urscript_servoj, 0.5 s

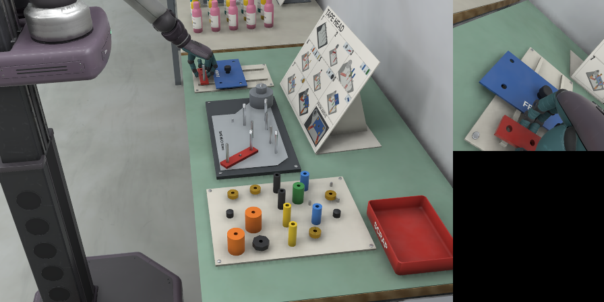R joints -87 92 -36 66 -2 20 90, 393 490 17, 0 0 -100, 100 1 0, 22, tips 15 28 124, 24 65 125, 7 66 125, -10 40 60, -21 40 54. Torso joints 907. Base. Camera 330 -1174 845, 7 82 -57, 99 -11 -3
servoj([-1.5100, 1.5971, -0.6347, 1.1559, -0.0324, 0.3535, 1.5628])
rq_move(196)
set_thumb([0.015, 0.028, 0.124])
set_index([0.024, 0.065, 0.125])
set_middle([0.007, 0.066, 0.125])
set_ring([-0.010, 0.040, 0.060])
set_little([-0.021, 0.040, 0.054])
set_torso([0.907])
set_base([0.000, 0.000, 0.0000])

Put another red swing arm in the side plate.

servoj([-1.5076, 1.5437, -0.6244, 1.1787, -0.0503, 0.4265, 1.6169])
rq_move(236)
set_thumb([0.018, 0.050, 0.117])
set_index([0.022, 0.050, 0.121])
set_middle([0.005, 0.055, 0.121])
set_ring([-0.010, 0.041, 0.057])
set_little([-0.021, 0.042, 0.051])
